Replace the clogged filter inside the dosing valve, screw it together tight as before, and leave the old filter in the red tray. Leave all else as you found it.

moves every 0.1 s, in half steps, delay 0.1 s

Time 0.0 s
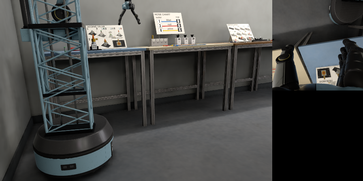C513 R487452727500600500401500489152t500408676i530590678m500590678r470590678e416328654

hold
Ri500503499r500503499
Ri500513494r500513494
Ri500520490r500520490
Ri500528482r500528482
Ri500522485r500522485
Ri500515489r500515489
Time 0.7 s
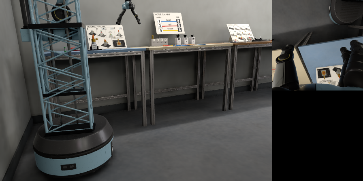C513 R487452727500600500401500489152t500407676i530613666m500590678r470613666e416328654

Ri500508494r500508494
hold
hold
R498494500500504500500t500504500m500497500
R496484501500510500500t500507500m500493500
R485478507500526500500t500510500m500490500
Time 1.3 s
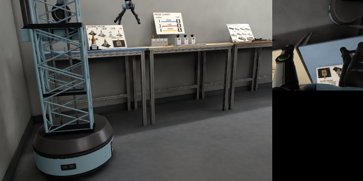C513 R487451727500600500400500491152t500409676i530625657m500588678r470625657e416328654

R467478512500546502500t500511500m500489500
R448486519500560502500t500510499m500490499
R439496523500570500500t500508499m500490499
R435502525500576500500t500506499m500490499
R435504525500576500500t500506500m500489500
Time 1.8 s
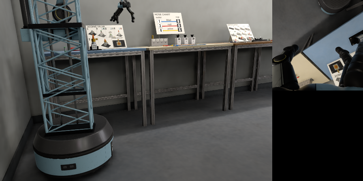C513 R476448731500600500408500539124t500424676i530625657m500571678r470625657e407325655

R437504523498576500500t500507500m500489500
R439504523498574502500t500508500m500488500
R437504525500574502500t500509500m500488500
R439504523500574500500t500509500m500488500
R437504523500572500500t500509500m500488500
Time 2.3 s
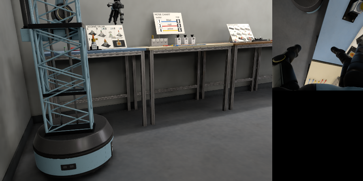C513 R458449738500600500460500591095t500435676i530625657m500553678r470625657e397323658

R439504523500572502500t500509500m500488500
R441504522500572502500t500509500m500488500
R439504523500572502500t500509500m500495500
R439504525500572500500t500509500m500495500
R439504523500572500500t500510500
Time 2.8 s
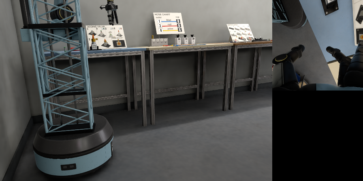C513 R443450744500600500524500597070t500447676i530625657m500540678r470625657e390322660

R441504520500572500500t500511500
R441504522500572502500t500511500
R441502522500570502500t500506499i500498502m500489498r500498502e490498504
R441504522500570500500t500501500i500499500m500500501r500499500e490500504
R443504522500570500500t500502500m500502501
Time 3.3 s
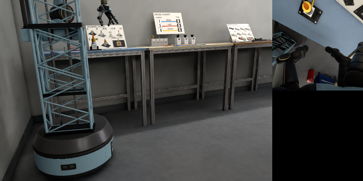C513 R429451750500600500574500568052t500458676i530624657m500533677r470624657e386321661

R441504522500570502500t500502500i500501499m500505501r500501499
R441504522500570502500i500505496r500505496
R441504522500570500500i500505496r500505496
R441504522500570500500
R441504522500570500500t500501500
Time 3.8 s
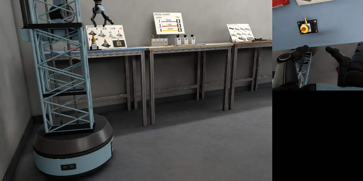C513 R412452756500600500600500504055t500459676i530625657m500537678r470625657e382321663

R443504522500570502500
R441504522500570502500
R441506522500570500500
R443508522500568500500
R454518518500558500500
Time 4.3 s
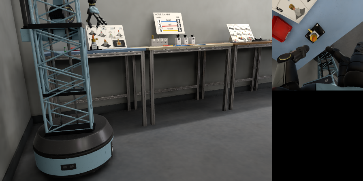C513 R399453761500600500586500449054t500460676i530623658m500537678r470623658e379321666

R469526511500544502500
R485524505500528502500
R494516503500516500500
R498508500
hold
